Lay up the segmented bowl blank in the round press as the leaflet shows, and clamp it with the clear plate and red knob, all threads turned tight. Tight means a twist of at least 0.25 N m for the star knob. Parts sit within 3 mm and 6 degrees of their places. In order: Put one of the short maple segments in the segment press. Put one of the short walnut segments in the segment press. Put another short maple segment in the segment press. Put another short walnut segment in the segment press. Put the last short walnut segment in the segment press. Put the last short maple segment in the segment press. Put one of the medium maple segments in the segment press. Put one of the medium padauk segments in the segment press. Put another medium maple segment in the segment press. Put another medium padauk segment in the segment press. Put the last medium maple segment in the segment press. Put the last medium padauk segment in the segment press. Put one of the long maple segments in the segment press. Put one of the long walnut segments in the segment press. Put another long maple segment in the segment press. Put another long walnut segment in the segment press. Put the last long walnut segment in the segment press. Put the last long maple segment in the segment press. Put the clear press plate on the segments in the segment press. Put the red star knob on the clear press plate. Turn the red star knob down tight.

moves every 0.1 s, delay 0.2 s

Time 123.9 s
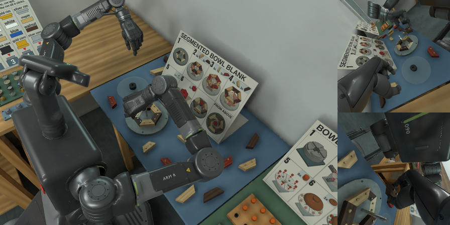C552 R463707410471584545418502443011t515529624i515564625m506545562r490543556l478541551e528688339 L457693489499600500441499581022t515479624i515428625m506456574r490460566l479461560e381668481

R504515502
R503509501
R502505500
hold
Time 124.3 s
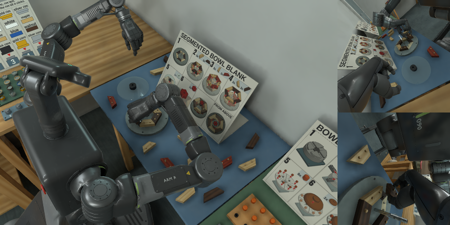C552 R465719412470584546418503442011t515529624i515564625m506545562r490543556l478541551e528693338 L457693489499600500441499581022t515479624i515428625m506456574r490460566l479461560e381669481

hold
hold
R501500500
R502502500499500500500
R503503500
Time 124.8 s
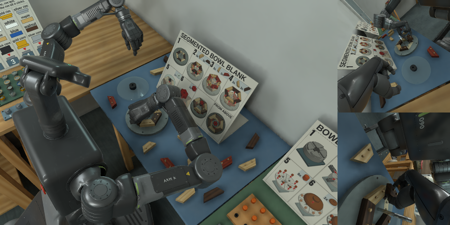C552 R466721412471584546418503443011t515529624i515564625m506545562r490543556l478541551e528694338 L457693489499600500441499581022t515479624i515428625m506456574r490460566l479461560e381669481

R503503500499499501500
R503502500
R502501500
hold
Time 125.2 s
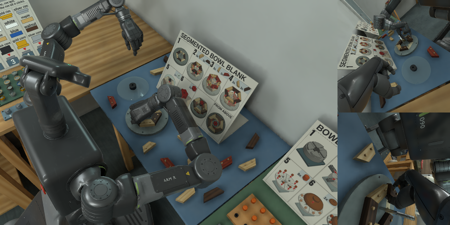C552 R467722413470584545419502442011t515529624i515564625m506545562r490543556l478541551e527694339 L457693489499600500441499581022t515479624i515428625m506456574r490460566l479461560e381669481

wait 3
R500499499
R500500500
R500501500
R500502499
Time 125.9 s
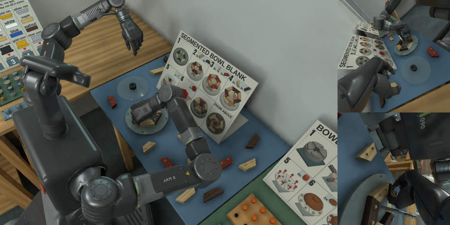C552 R467723413470584544419501442011t515529624i515564625m506545562r490543556l478541551e527695339 L457693489499600500441499581022t515479624i515428625m506456574r490460566l479461560e381669481

R500503498
R500503498
R499502499
R499501499
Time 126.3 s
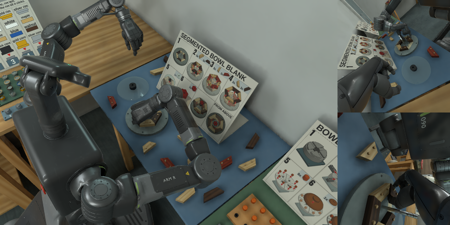C552 R468724413469584544419501442011t515529624i515564625m506545562r490543556l478541551e527695339 L457693489499600500441499581022t515479624i515428625m506456574r490460566l479461560e381669481

R499502499
hold
R500501499
hold
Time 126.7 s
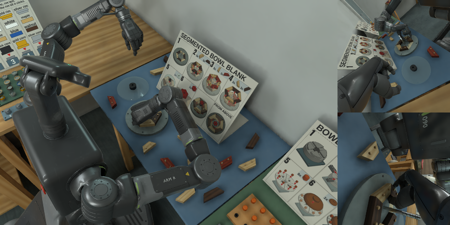C552 R467725413470584544419501442011t515529624i515564625m506545562r490543556l478541551e527696339 L457693489499600500441499581022t515479624i515428625m506456574r490460566l479461560e381669481

hold
R500499499t503515496
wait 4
R500499499
hold
hold
Rt501511498i502489497
Rt500503499i500497499
Rt500499500i500501500
Rt500499500i500501500
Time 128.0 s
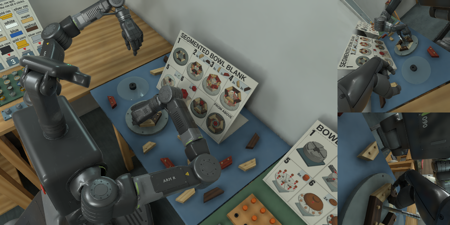C552 R467725413470584544419501442011t515528624i515564625m506545562r490543556l478541551e527696339 L457693489499600500441499581022t515479624i515428625m506456574r490460566l479461560e381669481

Rt500498500i500501500
Rt500498500i500502500
Rt500495500i500505500m500500502r500499502l500499502
Rt500497500m500499505r500498504l500499503
Rt500498500m500499506r501497505
Rt500499500m500500506r500499506l501499505
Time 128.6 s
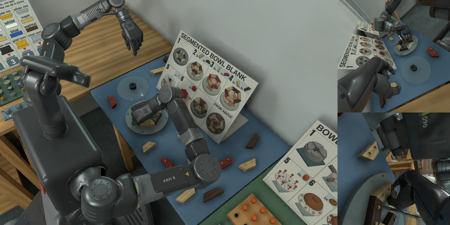C552 R467725413470584544419501442018t515524624i515570626m506545563r490542557l478541552e527696339 L457693489499600500441499581022t515479624i515428625m506456574r490460566l479461560e381669481

Rm500500503
Rm500500502r500500504l500500503
Rm500500502l500500502
Rm500500502r500500502
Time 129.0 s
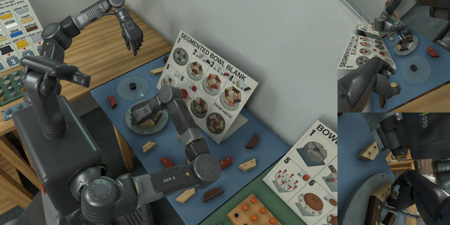C552 R467725413470584544419501442020t515523624i515572626m506544570r490541564l479540557e527696339 L457693489499600500441499581022t515479624i515428625m506456574r490460566l479461560e381669481

Rm500500502r500500501l501499502
R500498498t500499500m500500502
R500494498m500500502
R500488498m500500502
R498479497
R496472496
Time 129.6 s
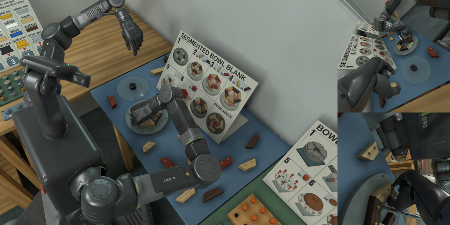C552 R468724413469584544419501442021t515522624i515572626m506544573r490540566l479539560e527696339 L457693489499600500441499581022t515479624i515428625m506456574r490460566l479461560e381669481

R494463495
R492458493500499499500e502476507
R491457491499497499500
R493461490498495498500
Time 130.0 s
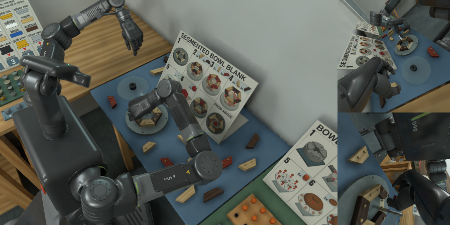C552 R466713412470584544419501442021t515522624i515572626m506543574r490540566l479539560e528691340 L457693489499600500441499581022t515479624i515428625m506456574r490460566l479461560e381669481

R497476491497491497500
R501490492495488496500e494485514
R503500492495486495500
R504502492496485494500
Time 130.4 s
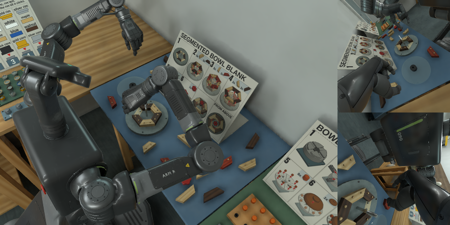C552 R464698409469586540423502436021t515522624i515572626m506543574r490540566l479539560e527681344 L457693489499600500441499581022t515479624i515428625m506456574r490460566l479461560e381669481

R504503491496486494500
R504502491496486493500e494484511
R503502492496486493500e494477510
R503503492497485493500e494475509
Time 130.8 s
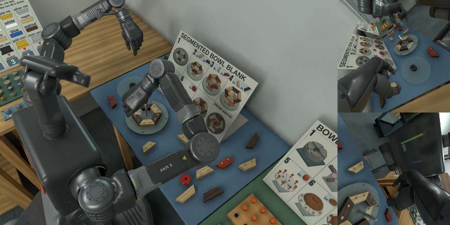C552 R465699405469591528438503421021t515522624i515572626m506543574r490540566l479539560e525678349 L457693489499600500441499581022t515479624i515428625m506456574r490460566l479461560e381669481

R503503492497486493500e494477508
R504502492497486492500e493477507
R504503491498486492500e492477507
R503503490498485493500e492477505
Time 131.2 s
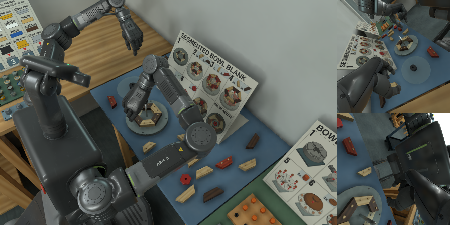C552 R467701402473595518454504411021t515522624i515572626m506543574r490540566l479539560e523668352 L457693489499600500441499581022t515479624i515428625m506456574r490460566l479461560e381669481

R502504490499485493500e492477504
R503503490499486492500e491477504
R503503490500486492500e491479504
R503502490500485492500
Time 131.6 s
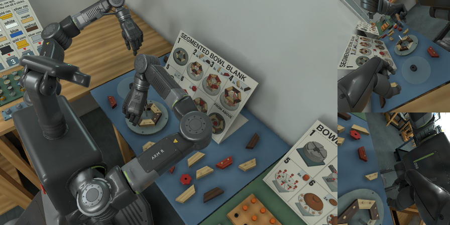C552 R469703398481598510477505403021t515522624i515572626m506543574r490540566l479539560e519659354 L457693489499600500441499581022t515479624i515428625m506456574r490460566l479461560e381669481

R502503490500486492500e492483503
R502503490501486492500e490479502
R502503490501485493500
R503503490501485493500e494490502
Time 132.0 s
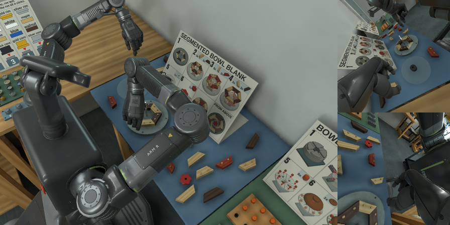C552 R470704395491599507499507400021t515522624i515572626m506543574r490540566l479539560e516651355 L457693489499600500441499581022t515479624i515428625m506456574r490460566l479461560e381669481

R504502490502486493500e493486500
R503502490503486493500e491480498
R502503490503486493500
R502503490503485493500
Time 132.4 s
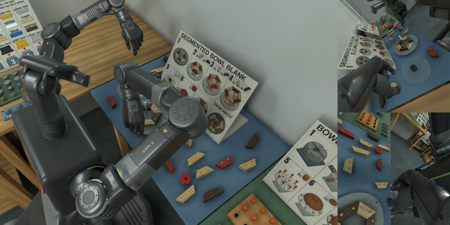C552 R472706391500600508521508403021t515522624i515572626m506543574r490540566l479539560e513645355 L457693489499600500441499581022t515479624i515428625m506456574r490460566l479461560e381668481

R503503489503485493500
R504503489504485493500e497492497
R503502489504486494500
R503502489505486494500
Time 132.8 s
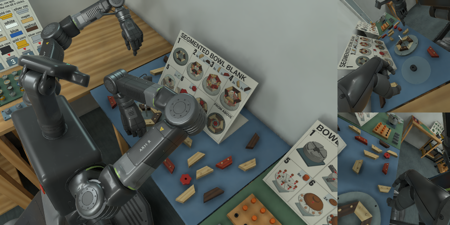C552 R474708387508599513542509410021t515522624i515572626m506543574r490540566l479539560e512640354 L457693489499600500441499581022t515479624i515428625m506456574r490460566l479461560e381668481

R503503490505486494500
R503505490504486495500
R502513492503489496500
R502520494503493497500
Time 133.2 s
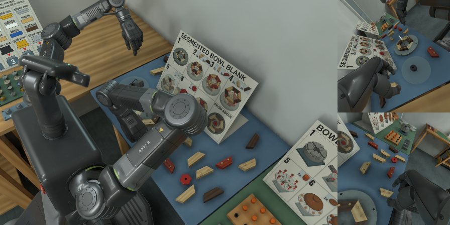C552 R475709384513597521559510420021t515522624i515572626m506543574r490540566l479539560e512638352 L457693489499600500441499581022t515479624i515428625m506456574r490460566l479461560e381668481

R501523496
R500520497e499509508
R499514498500500500500
R499509499
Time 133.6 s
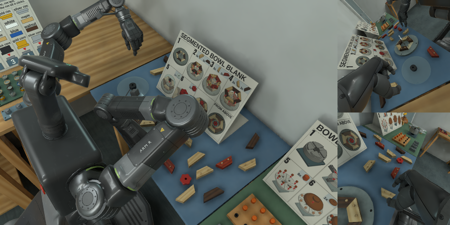C552 R476717382514595528570510429021t515522624i515572626m506543574r490540566l479539560e513641354 L457693489499600500441499581022t515479624i515428625m506456574r490460566l479461560e381668481

R500504499
hold
hold
hold
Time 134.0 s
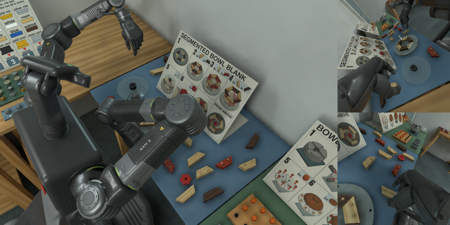C552 R476721382514595528570510429021t515522624i515572626m506543574r490540566l479539560e512643356 L457693489499600500441499581022t515479624i515428625m506456574r490460566l479461560e381669481

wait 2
R500502498
R500506498500499500500
R500511498
R500513499
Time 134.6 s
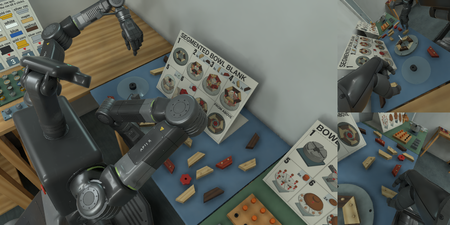C552 R476722382514595528570510429021t515522624i515572626m506543574r490540566l479539560e512643356 L457693489499600500441499581022t515479624i515428625m506456574r490460566l479461560e381669481

R499513499
R499510499
R499506498
R500504498
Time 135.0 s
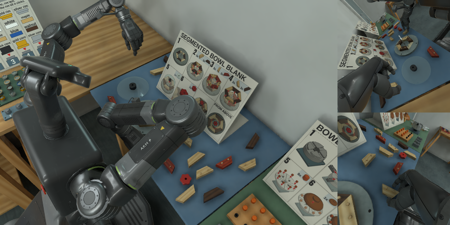C552 R476727382514595527571510430021t515522624i515572626m506543574r490540566l479539560e512647358 L457693489499600500441499581022t515479624i515428625m506456574r490460566l479461560e381669481

hold
hold
Ri500501500
hold
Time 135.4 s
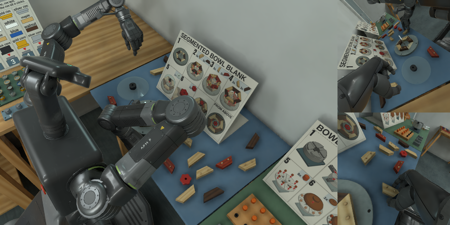C552 R476729381514595527570510430021t515522624i515572625m506543574r490540566l479539560e512648359 L457693489499600500441499581022t515479624i515428625m506456574r490460566l479461560e381669481

Rt500503500i500497500
R500499499499500499500t501505500i500495500
R500498499499501499500t500505500
Rt500504500i500495500
Rt500504500i500495500
Rt500504500i500495500
Rt500503499i500496499
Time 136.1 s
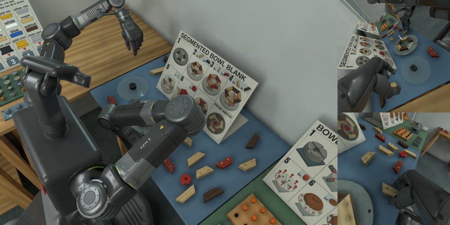C552 R476729381515595526570508429013t515527624i515567626m506544574r490540566l479539560e512648359 L457693489499600500441499581022t515479624i515428625m506456574r490460566l479461560e381669481

Rt500508498i501491497m500500498r500500498l500501498
Rt501514496i502485495m500500497r500500497l500500497
Rt501515495m500500497r500500497l501500497
Rt502516495i503485495m500500497r500500497l501500497
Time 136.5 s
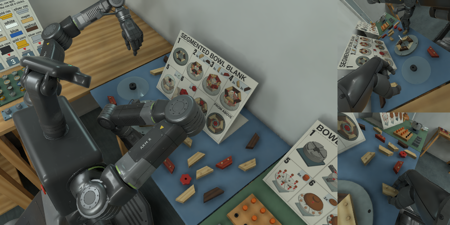C552 R476729381515595526570509429011t515528624i515564625m506544573r490540565l479539559e512648359 L457693489499600500441499581022t515479624i515428625m506456574r490460566l479461560e381669481

Rm500500497r500500497
Rm500500497r500500497l500500498
Rt501515496i501485495m500500497r500500497l500500498
hold
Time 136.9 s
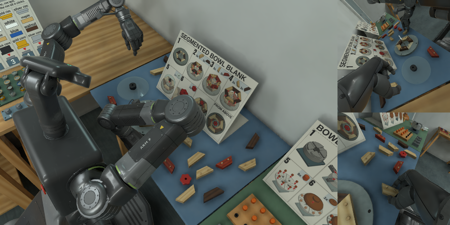C552 R476729381515595526570509429010t515529624i516564625m506544569r490540561l479539555e512648359 L457693489499600500441499581022t515479624i515428625m506456574r490460566l479461560e381669481

R500496498m500500497r500501497l500501498
R501489498
R500481499m500500497l500501498
R500473500500501500500
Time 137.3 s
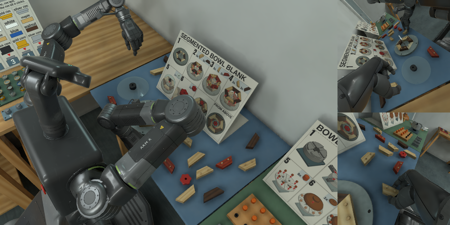C552 R476728381515595526570509429010t515528624i515564625m506544566r490541558l479540553e512648359 L457693489499600500441499581022t515479624i515428625m506456574r490460566l479461560e381669481

R498472501500505499500m500501498r499501499l500501499
R496477505500511500500e492486500
R494485508500515500500
R494491509500517500500r500502499l500501500
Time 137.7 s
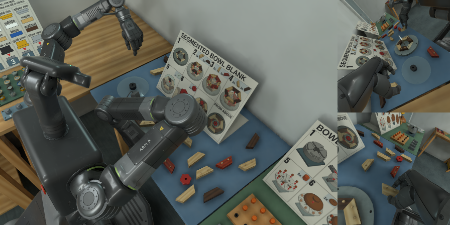C552 R476718382517595526566508426011t515528624i515564625m506545563r490541557l478541551e512642356 L457693489499600500441499581022t515479624i515428625m506456574r490460566l479461560e381669481

R495495507500517500500
R496495507500517500500
R495495507500517500500e499512509
R494495507500516500500
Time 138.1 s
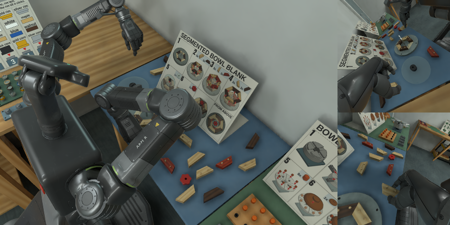C552 R474714386522595520546508412011t515528624i515564625m506545562r490543556l478542551e509640358 L457693489499600500441499581022t515479624i515428625m506456574r490460566l479461560e381668481

R494495507500517500500
R494494508500517500500
R494495508500516500500e497506507
R495495509501516500500e500514508
